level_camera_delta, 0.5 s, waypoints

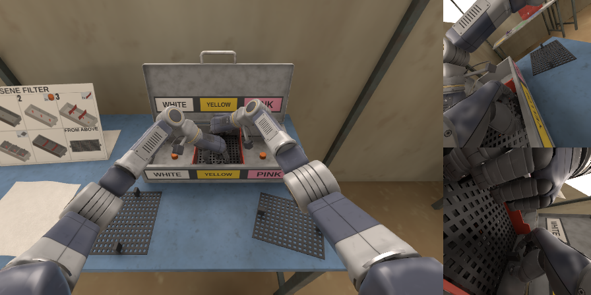R -10 549 630, -7 82 56, -100 -4 -6, 17, tips 15 25 124, 15 69 125, 7 44 71, -10 41 64, -22 39 58. L -10 549 455, 16 99 -6, -99 16 -3, 17, tips 15 -24 124, 16 -69 126, 6 -44 72, -10 -41 62, -22 -40 58. Base. Head 0 45. Camera 616, 0 71 70, 100 0 0

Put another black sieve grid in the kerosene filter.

R500496499500500500501t500500500i500500500m499500503r500499501l500500501 L500486500500500500501t500500500i500501500m500500502r500501503l501500501 B500500500
